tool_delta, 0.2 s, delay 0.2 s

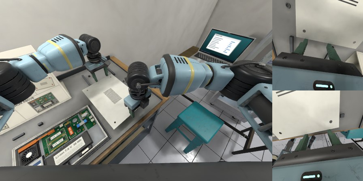R 10 409 222, 2 100 -2, 71 1 70, 64. L -219 405 452, -3 100 2, -71 -1 -70, 65. Base. Head -1 50. Camera 475, 0 77 64, 100 0 0

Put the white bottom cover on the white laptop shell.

R510520497499504478500 L516539500500504478499 B500500500 E500500
